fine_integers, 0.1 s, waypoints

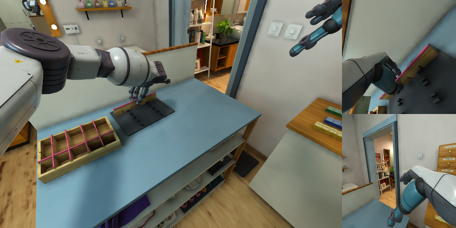R 680 -279 1327, 62 38 -69, 77 -48 42, 119, tips 21 -14 152, 30 130 154, 6 130 155. L 918 309 905, -26 33 -91, -67 -73 -8, 12, tips 21 -42 154, 30 -74 154, 6 -75 154. Base. Camera 223 11 1398, 77 10 -63, 13 -99 0
67963,-27857,132724,23781,15913,12273,11900,2131,-1357,15191,2993,12961,15360,574,13028,15451,91794,30855,90507,-26808,10200,5393,1212,2115,-4192,15353,3025,-7423,15445,560,-7464,15448,0,0,0

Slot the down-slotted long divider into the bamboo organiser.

67963,-27843,132761,23779,15912,12275,11900,2124,-1353,15192,2996,12954,15362,572,13022,15453,91783,30890,90508,-26803,10213,5370,1201,2119,-4168,15262,3022,-7374,15446,561,-7395,15444,25,-19,-6
